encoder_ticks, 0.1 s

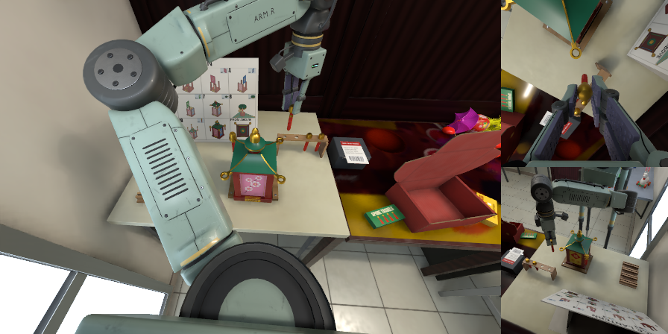R joints -43 116 74 93 -117 -102 0, 699 -84 256, 1 0 -100, 84 55 0, 20. Torso joints 603. Base. Camera 232 5 546, 63 4 -78, 7 -100 0
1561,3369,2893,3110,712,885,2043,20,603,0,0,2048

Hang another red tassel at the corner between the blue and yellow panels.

1503,3380,2861,3156,681,878,1945,10,603,0,0,2048
